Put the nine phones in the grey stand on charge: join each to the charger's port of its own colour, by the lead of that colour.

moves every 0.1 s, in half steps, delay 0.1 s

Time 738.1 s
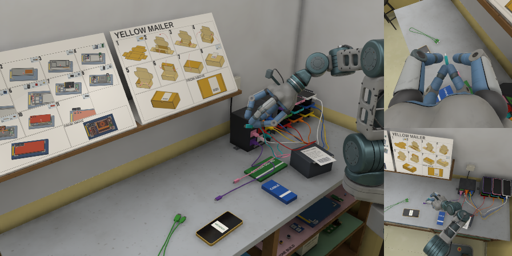C528 R549645525429567479526553581016t500472657i528500657m500507657r491500657e622576487

R468564473501470499500
R469566474503472497500
R470568476503474497500
R472568477500476497500
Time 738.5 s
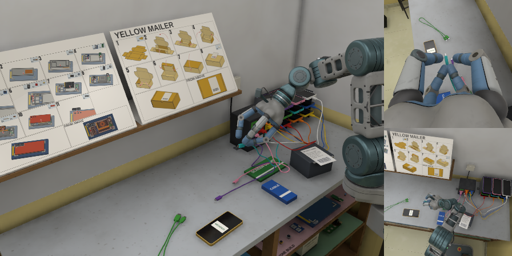C528 R543657520435569467511551585016t500472657i528500657m500507657r491500657e618578495

R474568480500480497500
R476568482503480497500
R474566480503480497500
R474566480501480499500
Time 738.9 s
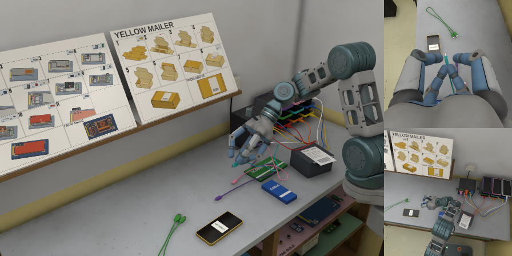C528 R536674515444570457497551586016t500472657i528500657m500507657r491500657e608585507

R473568481501482499500
R474566480501482499500
R477562483503482497500
R480556486504486499500
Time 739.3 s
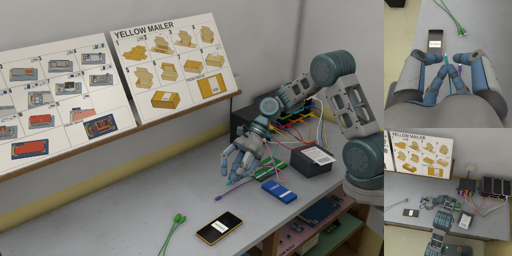C528 R532686511450571450486550585016t500472657i528500657m500507657r491500657e601592513

R484550488503490500500
R487542488501492499500
R488536492501494499500
R489534494501494499500
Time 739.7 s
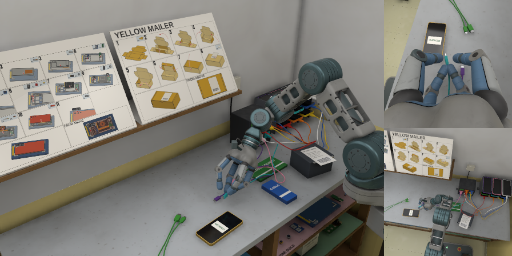C528 R528697508455572448480549585016t500472657i528500657m500507657r491500657e594599516

R492532494
R490530495500496500500
R492526494
R493522495
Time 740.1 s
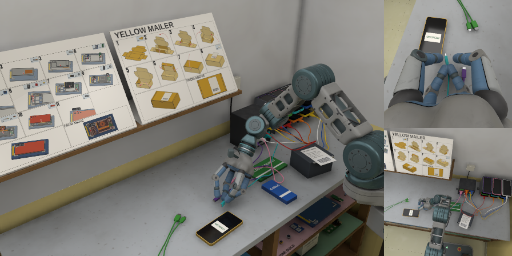C528 R526704507458573446477549584016t500472657i528500657m500507657r491500657e590604518

R496516496503500500500
R496512496
R497506497500500500500
hold
